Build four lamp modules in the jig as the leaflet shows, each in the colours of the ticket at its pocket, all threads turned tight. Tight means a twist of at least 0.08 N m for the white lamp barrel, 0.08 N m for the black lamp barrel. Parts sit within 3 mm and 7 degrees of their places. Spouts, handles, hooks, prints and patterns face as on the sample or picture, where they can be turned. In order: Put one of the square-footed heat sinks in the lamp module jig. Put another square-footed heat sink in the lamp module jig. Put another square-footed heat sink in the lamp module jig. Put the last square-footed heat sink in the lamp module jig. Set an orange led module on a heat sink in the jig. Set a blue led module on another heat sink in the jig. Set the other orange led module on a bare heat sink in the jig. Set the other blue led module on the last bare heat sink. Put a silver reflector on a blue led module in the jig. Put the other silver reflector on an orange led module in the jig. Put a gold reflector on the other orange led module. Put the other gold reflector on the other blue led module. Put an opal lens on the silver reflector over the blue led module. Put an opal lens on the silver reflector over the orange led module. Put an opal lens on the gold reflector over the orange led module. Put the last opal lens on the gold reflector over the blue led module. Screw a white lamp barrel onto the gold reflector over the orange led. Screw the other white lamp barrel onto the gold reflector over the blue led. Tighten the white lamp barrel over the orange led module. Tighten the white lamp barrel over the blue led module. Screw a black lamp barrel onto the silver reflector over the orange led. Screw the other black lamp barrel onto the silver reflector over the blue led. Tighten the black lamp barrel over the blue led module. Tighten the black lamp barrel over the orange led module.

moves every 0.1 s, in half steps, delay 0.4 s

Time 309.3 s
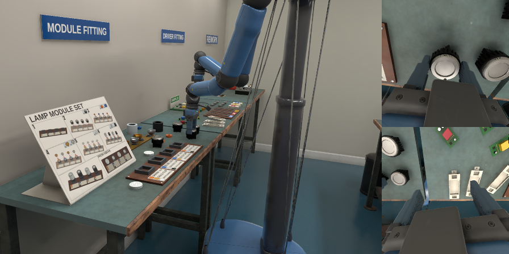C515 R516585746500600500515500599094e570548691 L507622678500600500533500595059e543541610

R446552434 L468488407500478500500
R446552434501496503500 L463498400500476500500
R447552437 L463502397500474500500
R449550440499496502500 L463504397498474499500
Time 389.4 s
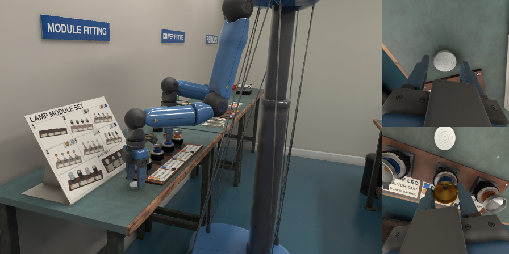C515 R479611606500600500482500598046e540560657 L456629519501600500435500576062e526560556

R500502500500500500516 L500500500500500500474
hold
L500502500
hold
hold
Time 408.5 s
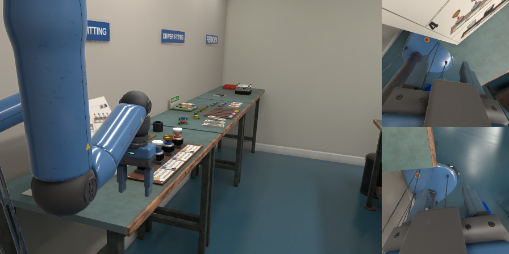C515 R467602448500600500597500477062e450562372 L403601478500600501595500530062e350560420

L504434565533508507500
L499428573533508507500
L495424580530508508500
L491426583526506506500
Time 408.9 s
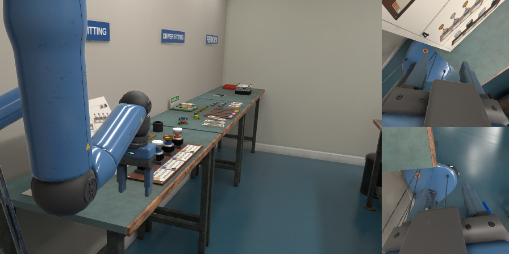C515 R467602447500600500597500477062e450562372 L405590486495598519597500525062e353561424

L486428584523504504500
L481430584519504504500
L476434585516506505500
L469442586512506503500
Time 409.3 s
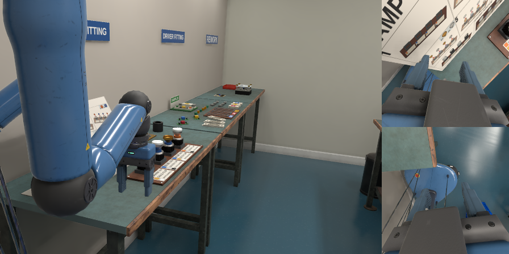C515 R467602447500600500597500477062e450562372 L404574503492591541598500519062e360562431

L463450587508504502500
L456464588
L449478588498504499500
L444496585492504498500
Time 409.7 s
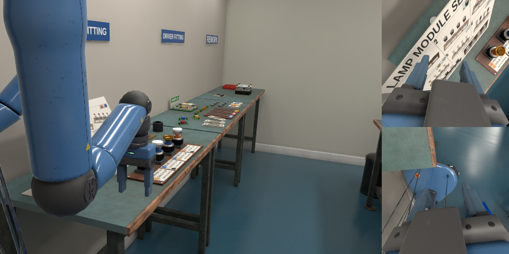C515 R467602447500600500597500477062e450562372 L399560522492585552599500515062e369562442

L441512581487504499500
L445534575480504498500
L449552568474504497500
L459570555467504497500
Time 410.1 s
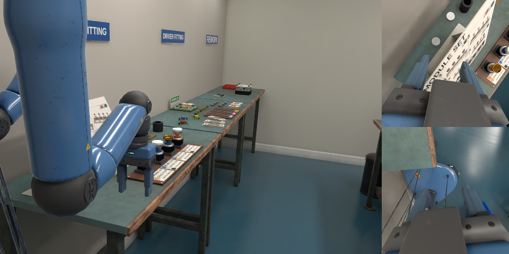C515 R467602447500600500597500477062e450562372 L388555542494586550599500513062e372559457

L470584543465504496500
L481596533467500497500
L488602525467496497500
L495604516471490497500
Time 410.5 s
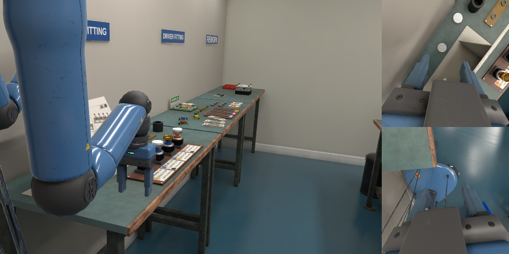C515 R467602448500600500597500477062e450562372 L377565557497594533600500509062e369554472

L501606510474484497500
L506600506480476495500
L506590501486470496500
L508574498490466497500
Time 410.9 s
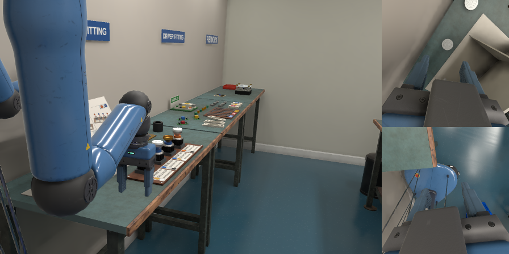C515 R467602448500600500597500477062e450562372 L373587563499600509599500512062e368549481

L509558496492464498500
L506544497495464497500
L506536497497466498500
L504532498497466498500
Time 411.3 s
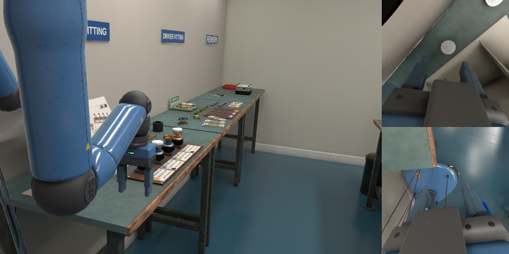C515 R467602448500600500597500477062e450562372 L374606564501600496594500533062e368546487

L504530498498464499500
L504526498499464497500
L505526496499466497500
L504522498498470499500
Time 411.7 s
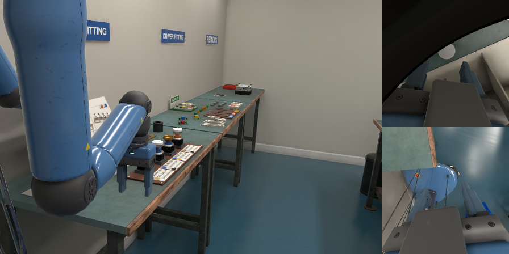C515 R467602447500600500597500477062e450562372 L375615564504600493582500557062e367544489

L503518499498474499500
L502512501501482498500
L501506498501490498500
L501502498500494500500
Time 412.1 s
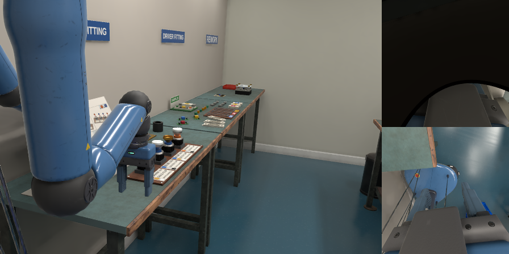C515 R467602448500600500597500477062e450562372 L376621563507600494565500576062e367543490

hold
hold
hold
hold
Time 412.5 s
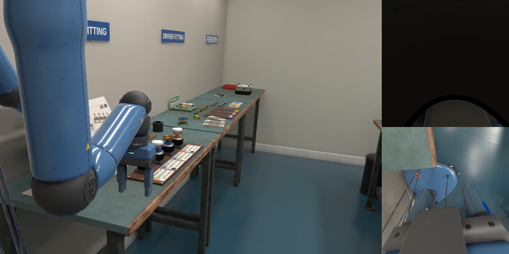C515 R467602448500600500597500477062e450562372 L376623563509599494557500582062e367544489

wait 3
L501512498
L499524497
L498528499
L500526500
L500520500
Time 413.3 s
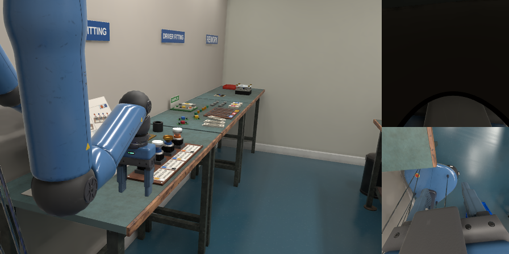C515 R467602447500600500597500477062e450562372 L376624563508599494557500582062e367543490

L500512500
hold
hold
L500498500500500500474
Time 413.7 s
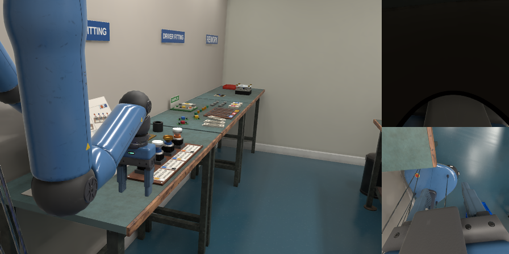C515 R467602448500600500597500477062e450562372 L376630563508599494557500582062e367541492

L500500500
hold
hold
hold
L501500498
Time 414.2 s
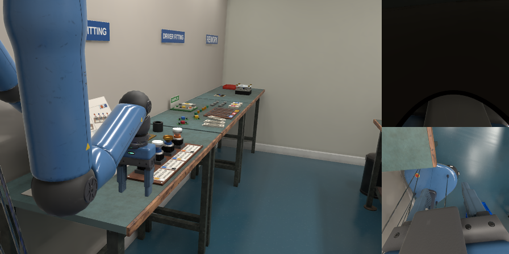C515 R467602447500600500597500477062e450562372 L376630563508599494557500582062e367541493

hold
hold
hold
L500486500
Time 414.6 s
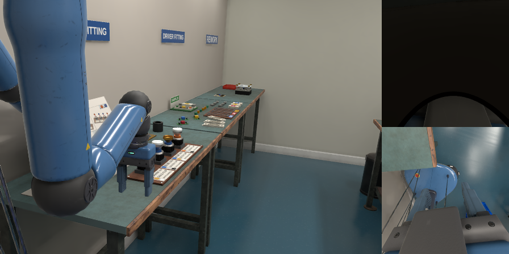C515 R467602448500600500597500477062e450562372 L376630563508599494557500582045e367541493

L498468499500502500500
L498454499500506500500
L498450499500514500500
L499458502500524500500
L497472501500532500500
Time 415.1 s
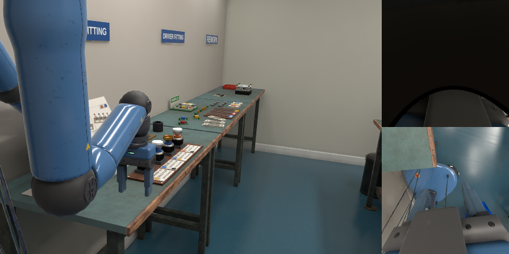C515 R467602448500600500597500477062e450562372 L376627563508599494557500582045e367542491

L497476501499536502500
L496476502501536503500
L496474502502536501500
L496472500502536501500
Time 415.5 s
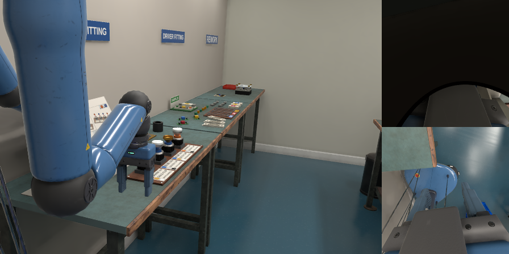C515 R467602447500600500597500477062e450562372 L376618563507600493570500571045e367544489

L496466500503538502500
L496458502505538503500
L496446502508536502500
L495434501511534504500
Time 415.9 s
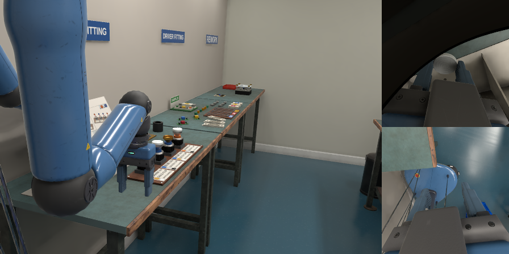C515 R467602448500600500597500477062e450562372 L375612564504600493587500549045e367544489

L497418498516530505500
L500402496520526505500
L506394490524520502500
L511394485529514503500
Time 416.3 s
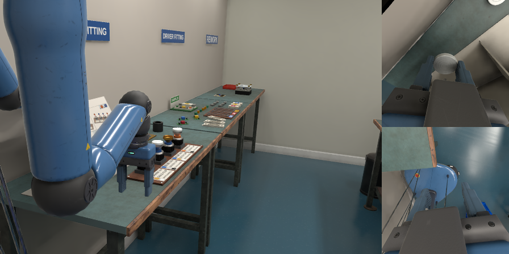C515 R467602448500600500597500477062e450562372 L374601564500600499597500523045e368547485

L519396476530508504500
L528402468533502503500
L539410458534498501500
L545420447534496501500
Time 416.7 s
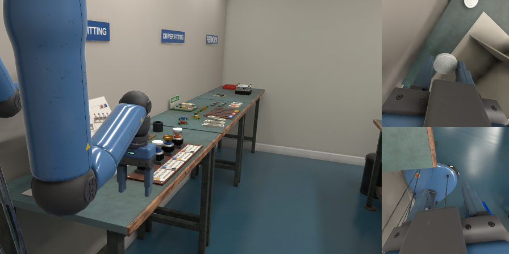C515 R467602448500600500597500477062e450562372 L375578562499598518600500507045e368551478

L552440435529492503500
L556464424522490501500
L558494416513488501500
L556522415505486499500
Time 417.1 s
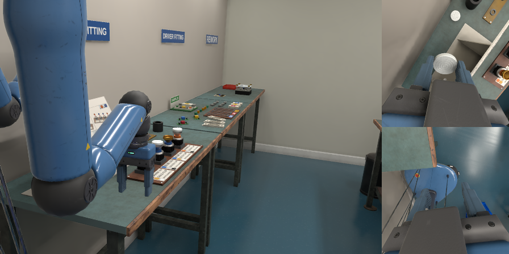C515 R467602448500600500597500477062e450562372 L383558553497591542600500507045e371555468

L550548418498484499500
L542566423492482498500
L538580430486480496500
L534588437481478493500
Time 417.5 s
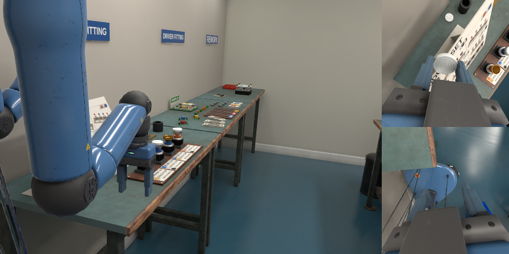C515 R467602447500600500597500477062e450562372 L395556535492585552599500515045e373560452

L533590443479476492500
L535588448477474491500
L535578456477472489500
L534568462478472487500
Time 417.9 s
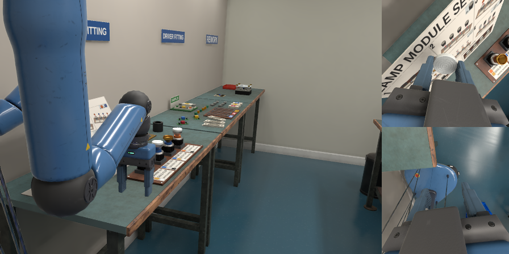C515 R467601447500600500597500477062e450562372 L403572519487590542595500530045e369562441

L531556470479472488500
L533544475480472486500
L533532480481472484500
L531524483481472484500
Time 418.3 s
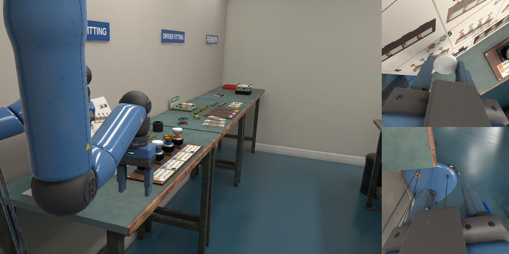C515 R467602448500600500597500477062e450562372 L411590509487596524587500549045e369562440

L531518486482472483500
L530512488485472482500
L528506488487476483500
L524504491487480486500
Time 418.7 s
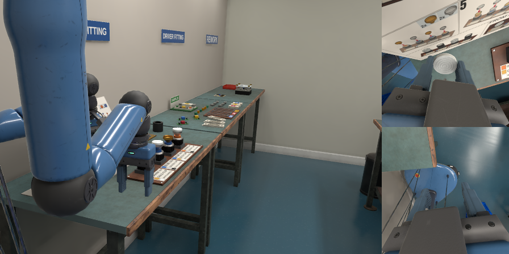C515 R467602448500600500597500477062e450562372 L418598504493600507574500567045e371561443

L516502493492486491500
L509500496497492494500
L505498499498496496500
hold
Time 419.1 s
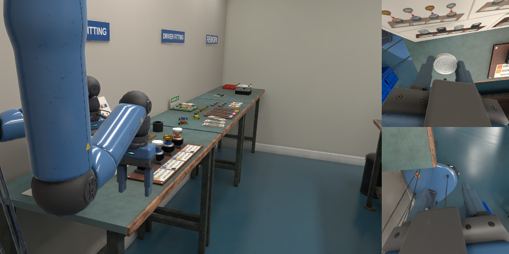C515 R467602448500600500597500477062e450562372 L424600502505600496560500580045e372561444

hold
hold
B500499501
B500497504
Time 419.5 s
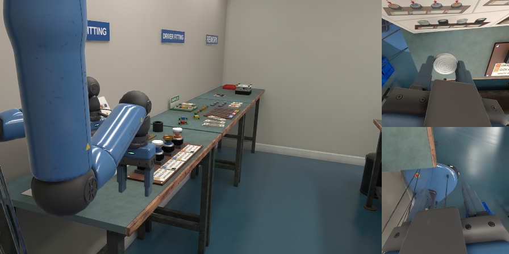C515 R467602448500600500597500477062e450562372 L426600501509599494557500582045e372561445

B500494509
L501500498 B500490515
B500486520
B500483525
B501481529
B501478534
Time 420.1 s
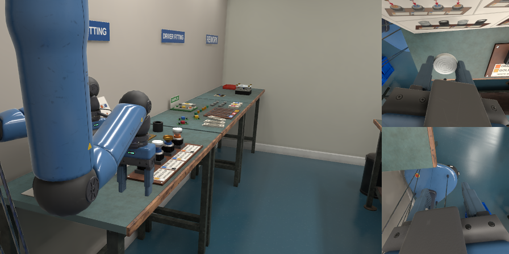C515 R467602448500600500598500478062e453562372 L425600501509599494556500583045e372561443

B501474538
B501471543
B502469547
B502466552
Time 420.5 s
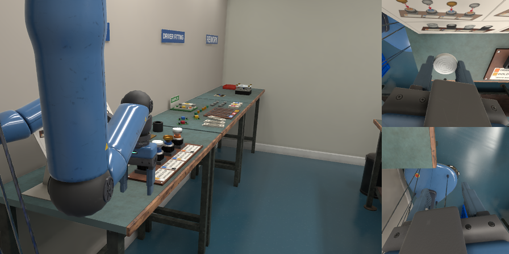C515 R468601449500600500599500486062e461562372 L422600498509599495549500587045e374561436

B502463555
B502461559
B502459562
B502457566
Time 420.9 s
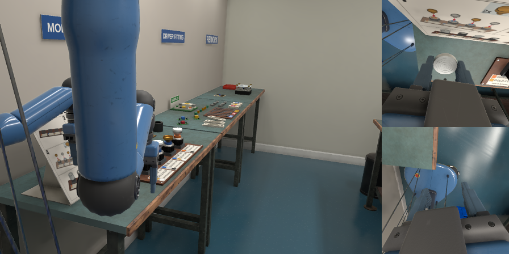C515 R470601451500600500600500500062e473562374 L417600494510599496536500593045e379561425

B503455569
B504453572
B504451574
B503449577
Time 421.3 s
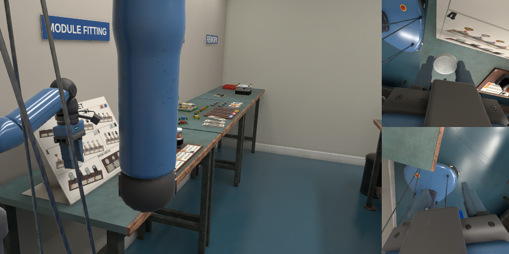C515 R471602455500600500598500518062e490562380 L412600487511599498518500598045e387561411

B503448579
B504447581
B505446582
B505445583
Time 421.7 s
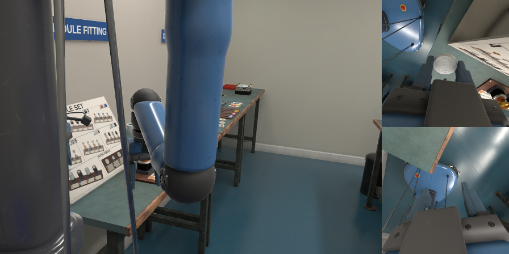C515 R472601459500600500592500540062e507562390 L407600477511599500496500600045e400561398

B504444584
B504444585
B504444586
B505444586
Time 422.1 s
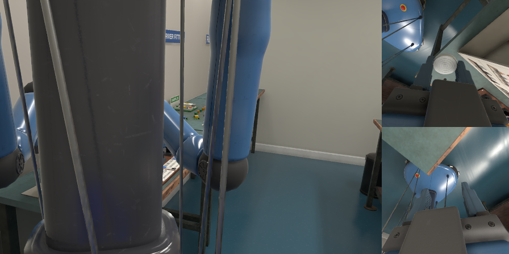C515 R472601464500600500579500561062e523562406 L404600465510599503471500596045e418561387

B505444585
B504444584
B504445584
B504446583
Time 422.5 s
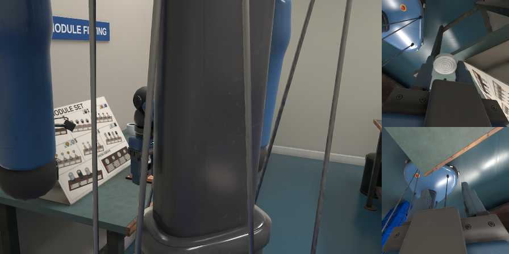C515 R471601469500600500560500580062e535562427 L405600453509599506447500585045e439561381

B504447581
L498500499 B504447579
B504449577
B503450575
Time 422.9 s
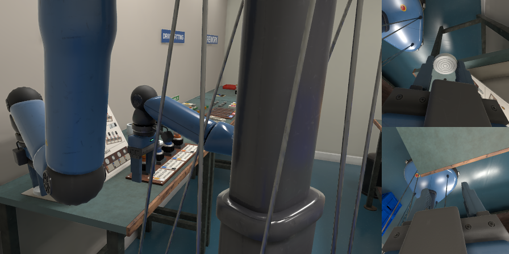C515 R468601474500600500538500593062e541562449 L409600441507599508427500569045e460561380

B503452573
B503454570
B503456567
B502458564
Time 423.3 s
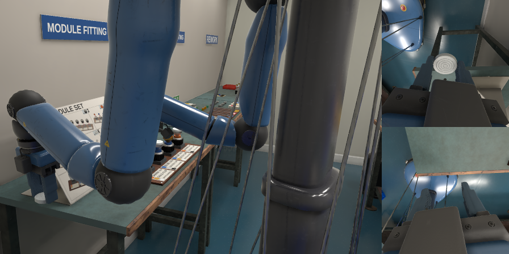C515 R465601477500600500514500599062e542562471 L415600431505599509413500549045e479561384

B502460560
B502463557
B502465553
B502468549
